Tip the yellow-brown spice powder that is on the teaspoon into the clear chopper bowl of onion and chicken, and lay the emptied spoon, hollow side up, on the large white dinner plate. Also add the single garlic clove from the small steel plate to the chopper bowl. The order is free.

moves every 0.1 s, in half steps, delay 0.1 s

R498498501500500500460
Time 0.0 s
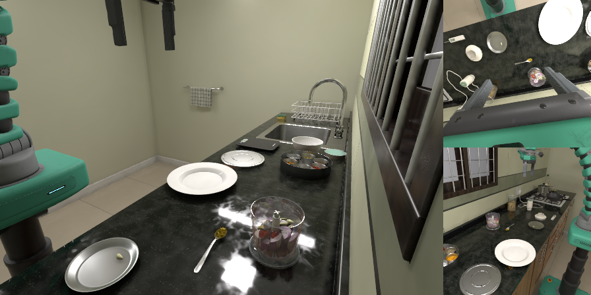C521 R464496364500600500549500587110e404431374

R496510500499502498460
R490530498499502498460
R485550497497508495463
R482566496492516488500e458508492
R475574495490522485500e451508500
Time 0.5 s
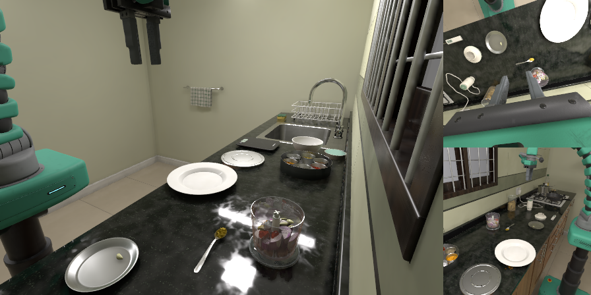C521 R462507364504600496555501584034e399432372

R473580496489524483500
R476584492486526482500
R474584493485526483500
R471590492485526483500
R475590490485526483500
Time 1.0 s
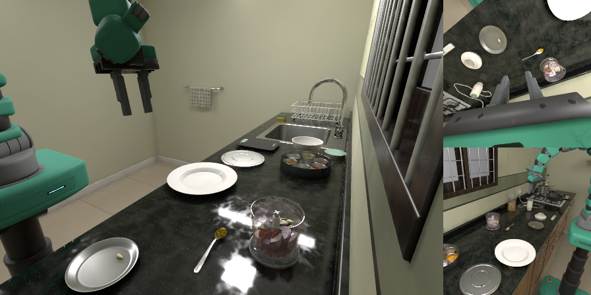C521 R455532362517597481573501568034e392437382

R473590491483528484500
R471592492481528485500
R471592492481528485500
R473592491480528488500
R476590492479528490500
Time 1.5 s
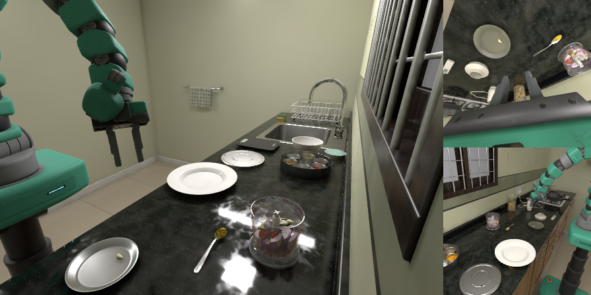C521 R447559359521589459589500546034e399454406

R474592493479526490500
R474592493478526491500
R478586491478526493500
R481582494481524494500
R478580493482522496500
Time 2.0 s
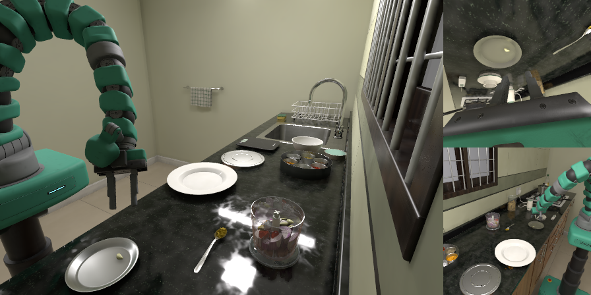C521 R440587357513576436598500520034e411488432

R480574492483520497500
R485556492488514499500
R492538493496506500500
R495522496500502500500
R498512496
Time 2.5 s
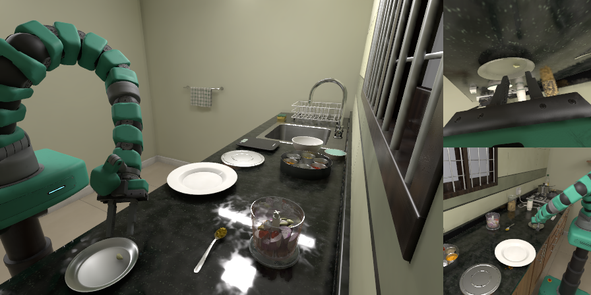C521 R437599355508570429599500512034e415509440

R499504498502500499500
hold
hold
hold
hold
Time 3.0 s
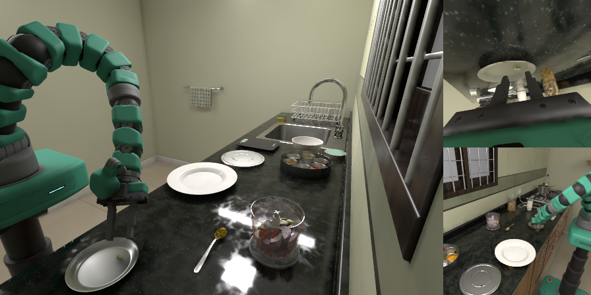C521 R437600354508571430599500512034e416509439

hold
hold
R498496501
hold
hold
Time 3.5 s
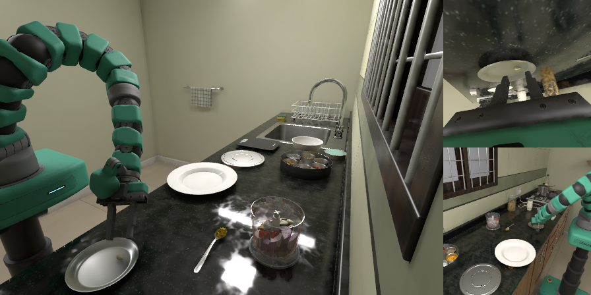C521 R437600354508571430599500512034e416509439

hold
R501506488500500500492
R502514474
R504522469
R502522472
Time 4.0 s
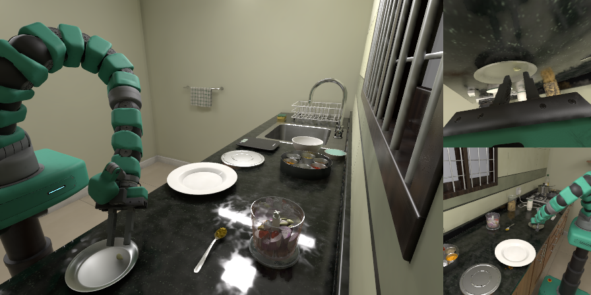C521 R438604349508571430599500511026e419512436

R501520479
R500514487
R500506496
hold
R500498500500500500482
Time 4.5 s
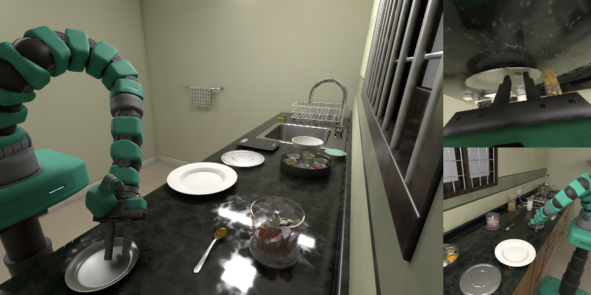C521 R438607346508571430599500512026e422516433

hold
hold
hold
R501496502500500500497
R504480500
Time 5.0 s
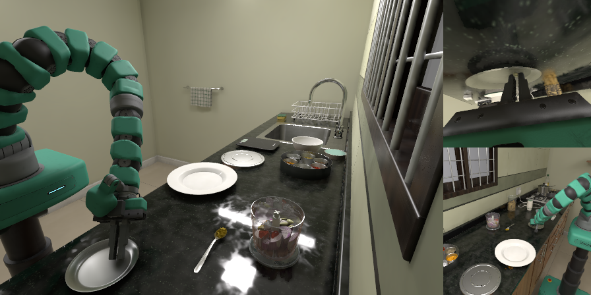C521 R438606347508571430599500511000e421516433

R510462502
R521448501500494500508
R518464500
hold
R500498500
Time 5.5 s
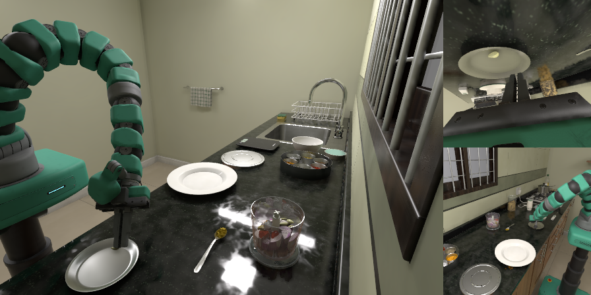C521 R442598347510571430599500514006e420508432

hold
R499496503500502500528
R498494505500508500500
R498492510500516500500
R497492515500524500500
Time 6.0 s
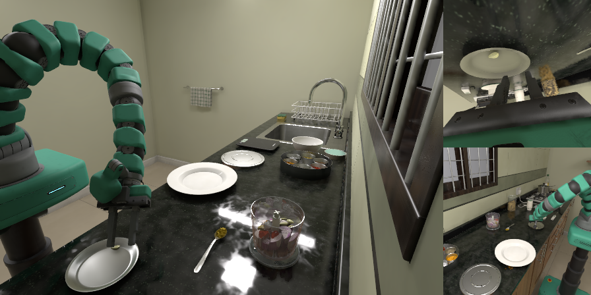C521 R442598348505571430600500508034e420508433

R494492514500530500500
R496492518500532500500e523488488
R495492516500534500500
R496492518502534499500
R492492515503534501500
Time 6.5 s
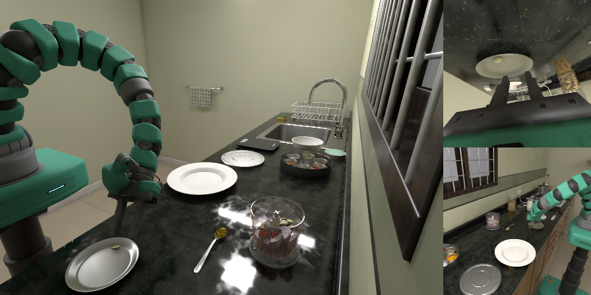C521 R440596354482571432597500475034e424505431

R495492516501534502500
R495494516500536500500
R493496517500536500500
R491500513502534499500
R489504510502530499500
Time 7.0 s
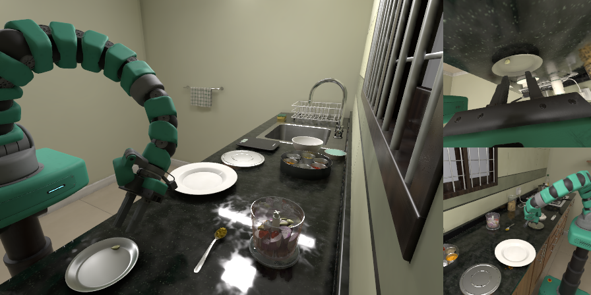C521 R438595358463570439585500448034e430504424

R489506505502526499500
R494508501500520500500
R494506496501514502500
R496504500502508499500
R497502499502504499500
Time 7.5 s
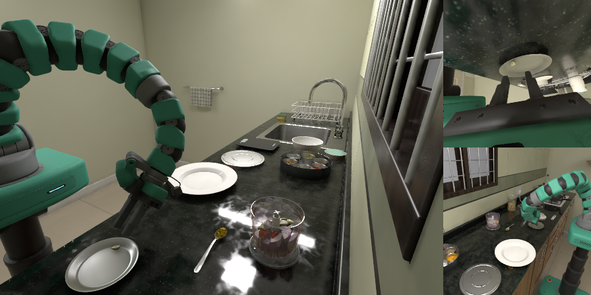C521 R437597358454571446575500434034e435505417

hold
R500500500
Re530476485
hold
hold
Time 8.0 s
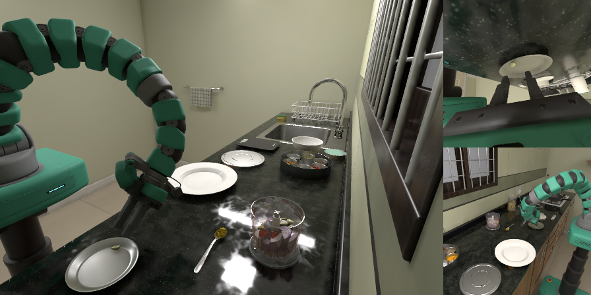C521 R437598358453571447575500434034e439502415

hold
hold
hold
R487508488500500500487
R477518481
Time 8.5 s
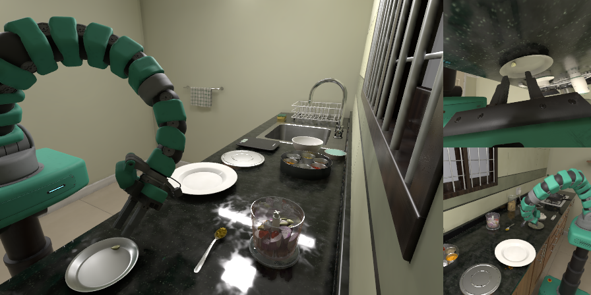C521 R435599356453571447575500434021e439502414

R478524484
R487524493
R493520495
R497516495
R502512495
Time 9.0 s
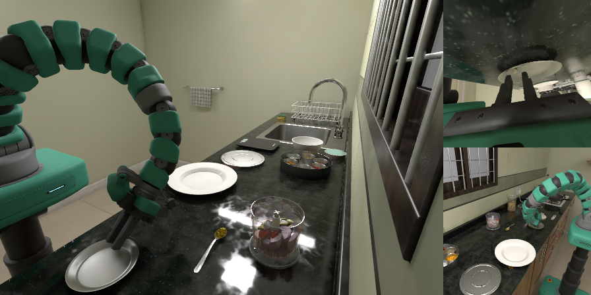C521 R432605354453571447575500434021e440507413

R505510493
hold
R502498499
hold
hold
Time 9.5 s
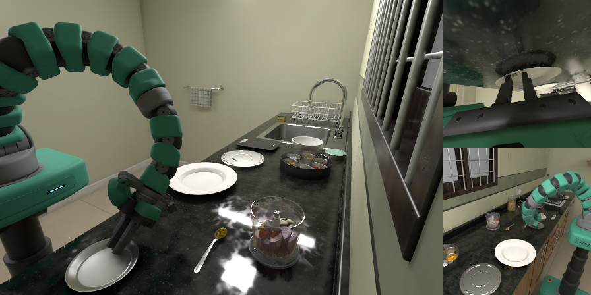C521 R433607353453571447575500434021e441509411

hold
R501498502
R501500502
R501500502
R500498500
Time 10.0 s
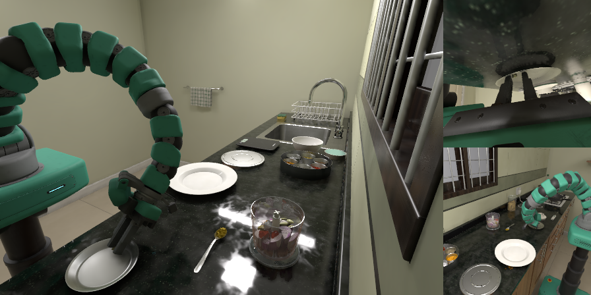C521 R433607353453571447575500434021e441509411

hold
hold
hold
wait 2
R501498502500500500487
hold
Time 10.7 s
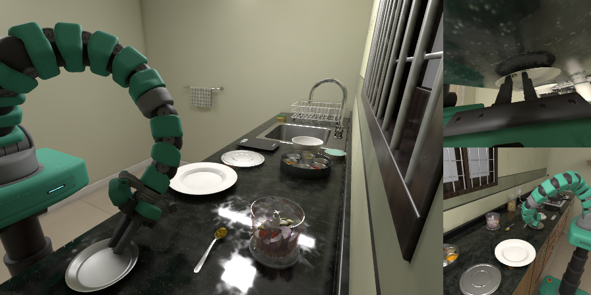C521 R434607353453571447575500434009e441509411

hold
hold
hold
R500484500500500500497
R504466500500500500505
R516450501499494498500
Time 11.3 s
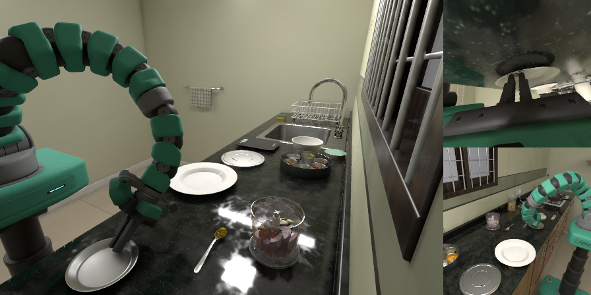C521 R434603353453571447575500434009e440506412

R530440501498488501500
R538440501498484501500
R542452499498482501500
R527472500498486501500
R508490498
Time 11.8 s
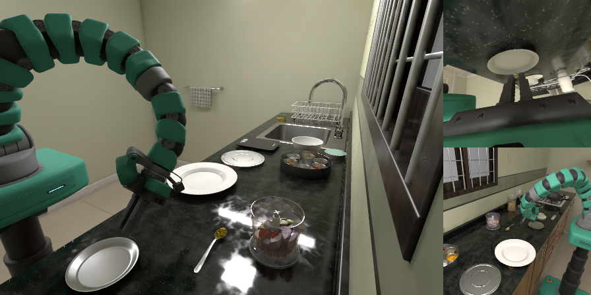C521 R443591353460571441583500444011e437497415

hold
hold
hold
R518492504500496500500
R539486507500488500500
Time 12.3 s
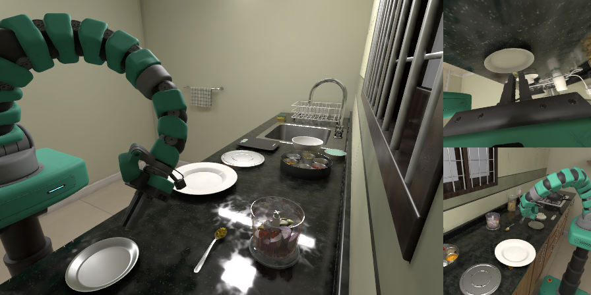C521 R444590353461570440584500445009e437498415

R552484509500478500500
R556482509502468499500
R556482509502464499500
R558482508499462498500
R564482510499462498500
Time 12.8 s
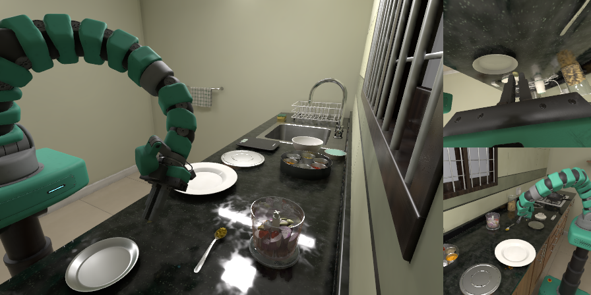C521 R459586356477571433595500468009e435496420

R561480509500462500500
R561482509502460499500
R564482510501460497500
R561480509499462498500
R563480508500460500500
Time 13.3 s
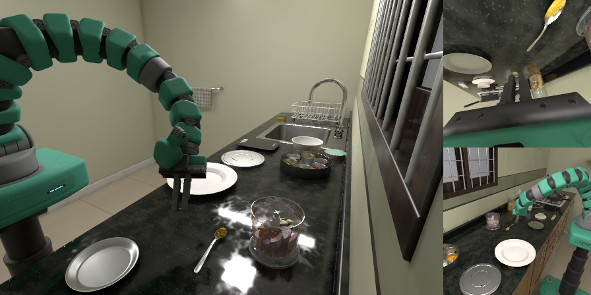C521 R479581359505572430600500508009e433494423

R561482509502460499500
R563482508501460497500
R563482508499462498500
R563482508501462497500
R562482507502460499500
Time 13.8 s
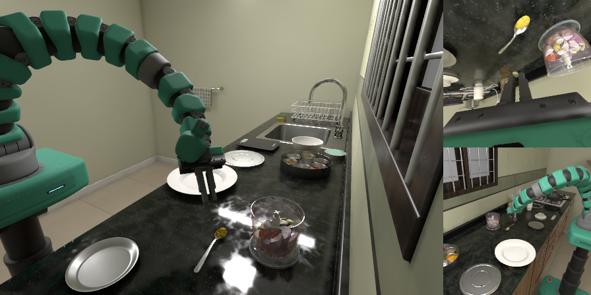C521 R497578361529572437590501543009e434491420

R562482507502460499500
R564484507501460497500
R564484506501462497500
R561486505502462499500
R556490500500466500500
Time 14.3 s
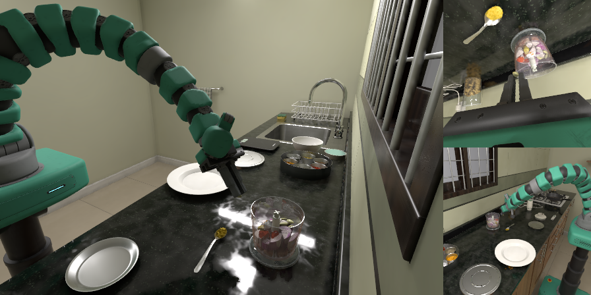C521 R514574363549573453569501572009e438487410

R547494499502474499500
R537498497502482499500
R525500496499490498500
R516500496
R508498498
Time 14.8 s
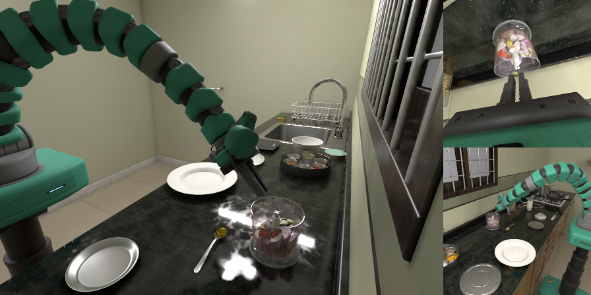C521 R524575362555573460558501581009e443487402

Re506492490
R499496503
hold
hold
hold
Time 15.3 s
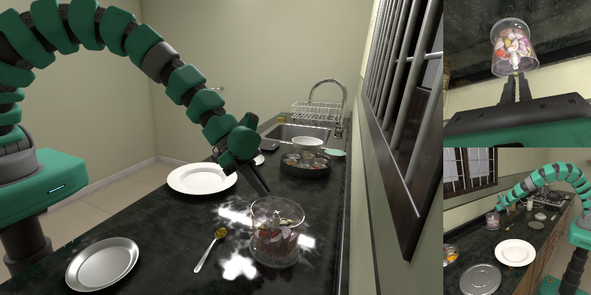C521 R524575362556573460558500582009e444486401

R501508497
R504518494
R505526493502500499500
R504526494
R503522496
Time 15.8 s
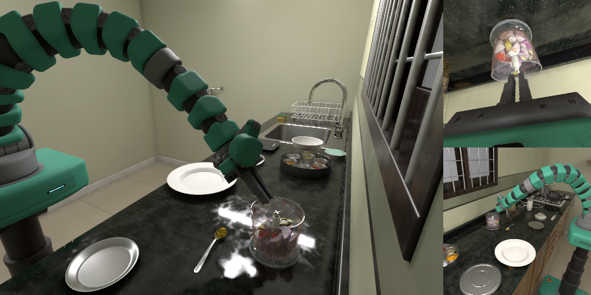C521 R525580361556573460558500581009e446491400

R501518497500500500513
hold
hold
hold
R496494502
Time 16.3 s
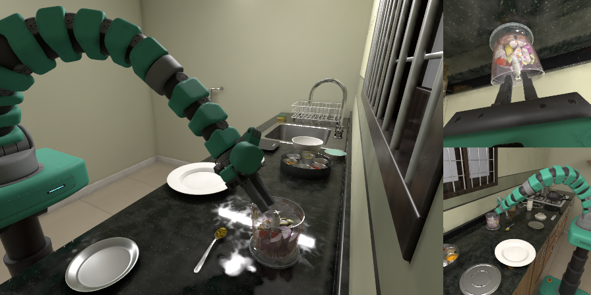C521 R526583360556573461558500581022e446493400

R491474505
R486452507500498500524
R477454507500490500500
R470470502500482500500
R466486495500474500500
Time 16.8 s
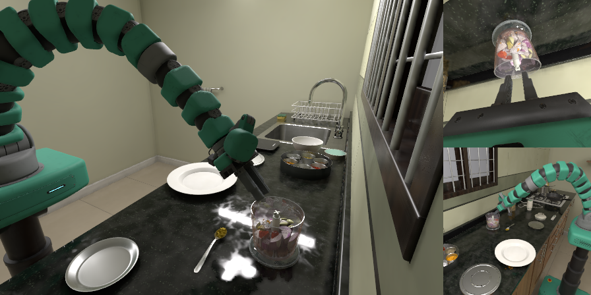C521 R520574361560573466550499587046e441484400

R466498490499466503500
R466504486499464503500
R468506485500464500500
R468508485502462499500
R468510485502460499500
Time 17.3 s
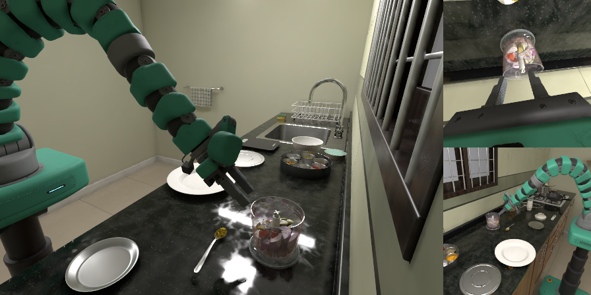C521 R512575358567573485521500598046e435479386

R467514483502462499500
R469514484502462499500
R471516483501462502500
R469516484503462501500e491512421
R469518484502462499500e493518434
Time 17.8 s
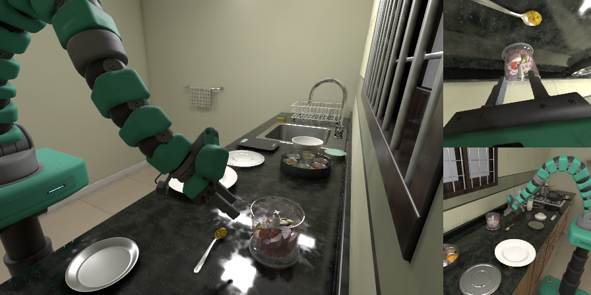C521 R504580354568572510486500599046e432480365

R469518484502462499500
R471518483502462499500
R471518483502462499500
R471518483502462499500
R469520482502462499500
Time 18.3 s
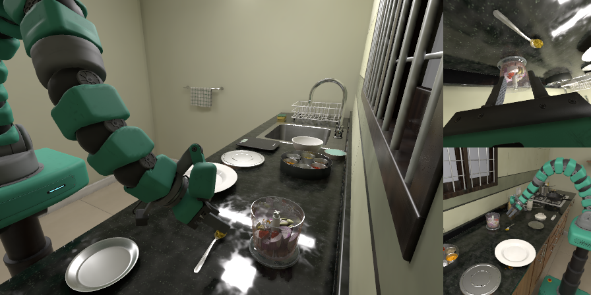C521 R496585350561572533452500588046e431486350

R471520483502462499500
R472522485502462499500
R470524486502464499500
R473522487504464498500
R474524489504466498500
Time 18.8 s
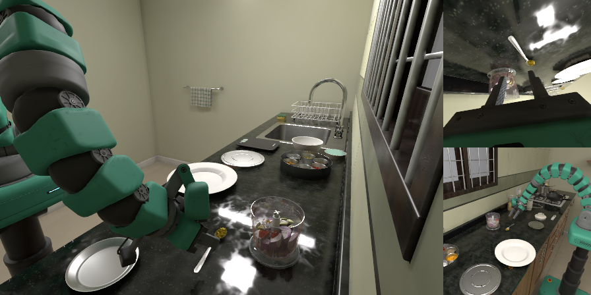C521 R488593345544572554422499563046e431495335

R479524490501468497500
R485522497501476497500
R491518500502484499500
R495512503502492499500
R500508504
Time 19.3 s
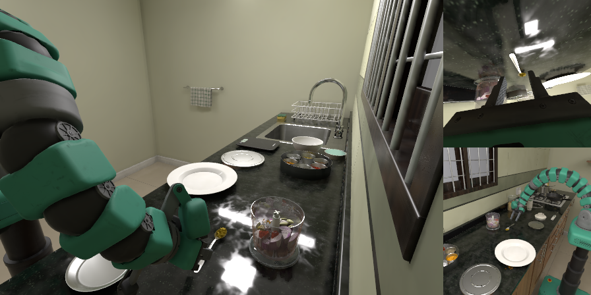C521 R485598345534571561413499549046e432503327

hold
R501500502
hold
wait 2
R503502510500498500478
R508506520500496500500
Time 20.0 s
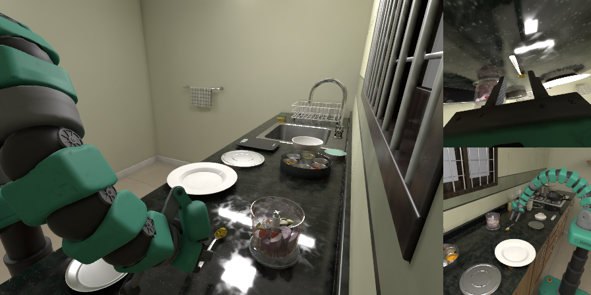C521 R486599346534571562413500549046e432504327

R513512529500494500500
R514518531500494500500
R513522529500496500500
R509520522499498498500
R505514513499498498500
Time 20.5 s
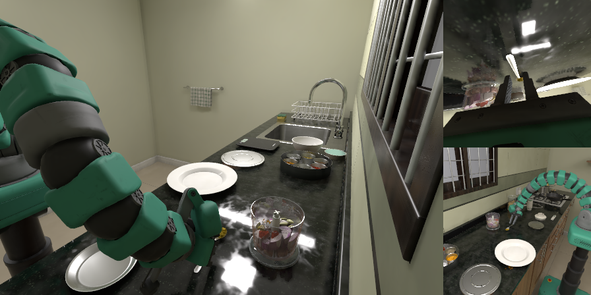C521 R489605353531571563411500545024e436510330

R501510506
R499506503
hold
hold
R500496500500500500476
hold
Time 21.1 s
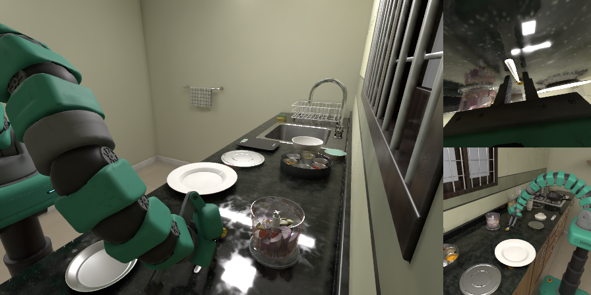C521 R490607354531571563410500544024e437511330

hold
R498498501
hold
hold
R498496501
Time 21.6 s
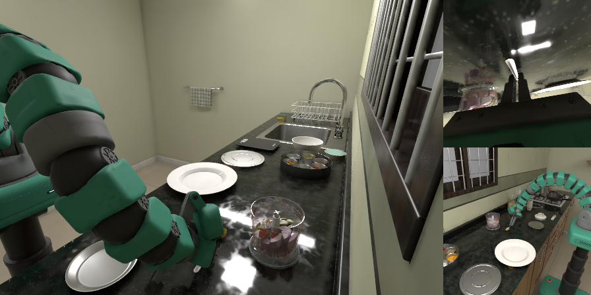C521 R490607354531571563410500544006e437511330

R498484501
R500470500500502500500
R502456499500506500500
R502446499500512500500
R503440501500518500500
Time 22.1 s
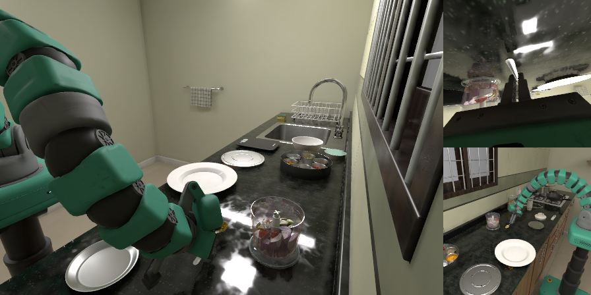C521 R490597354537571560414501551006e435503334

R505442502500522500500
R503452501501520502500
R503462501501514502500
R501478502500508500500
hold
